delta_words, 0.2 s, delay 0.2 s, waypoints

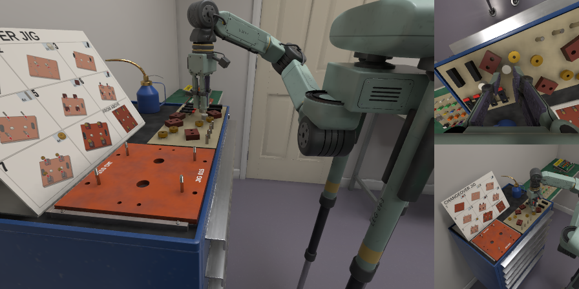R -40 192 723, 0 100 0, -46 0 -89, 24. Base. Camera 260, 1 43 90, 100 -3 0

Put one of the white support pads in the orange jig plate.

R left 5 down 4 away 2 ccw 1 open 1 B500500500
